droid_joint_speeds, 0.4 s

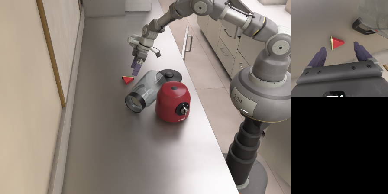R joints 46 64 -13 74 54 39 -67, 477 -488 79, 42 -1 -91, 40 90 17, 87. Torso joints 282. Camera 1054 626 918, -39 -67 -64, -87 50 1

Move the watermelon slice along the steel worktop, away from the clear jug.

[-0.20, 0.03, -0.25, -0.02, 0.04, -0.04, 0.80, 0.07, 0.000]
